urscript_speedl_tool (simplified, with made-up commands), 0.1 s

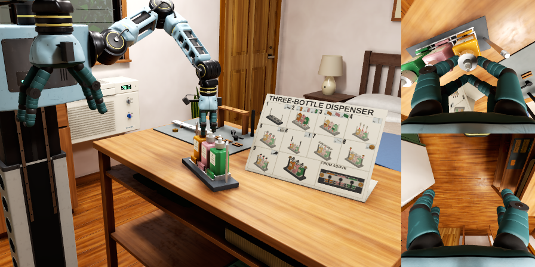R -245 165 643, 0 100 0, 74 0 67, 112, tips 19 -66 131, 19 66 131, -19 66 131, -19 -66 131. L 28 402 1287, 0 100 0, -8 0 100, 24, tips 18 20 130, 19 -20 131, -19 -5 125, -19 5 125. Base. Camera 548, 0 31 95, 100 -1 0

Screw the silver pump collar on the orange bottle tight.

right: speedl(in_tool([0.000, 0.000, 0.000, 0.00, 0.00, 0.00]), a=5)
right: rq_move(0)
right: set_thumb([0.000, 0.000, 0.000])
right: set_index([0.000, 0.000, 0.000])
right: set_middle([0.000, 0.000, 0.000])
right: set_ring([0.000, 0.000, 0.000])
left: speedl(in_tool([0.001, -0.029, 0.001, 0.02, 0.01, 1.40]), a=5)
left: rq_move(235)
left: set_thumb([0.000, 0.000, 0.000])
left: set_index([0.000, 0.000, 0.000])
left: set_middle([0.000, 0.000, 0.000])
left: set_ring([0.000, 0.000, 0.000])
set_base([0.000, 0.000, 0.00])
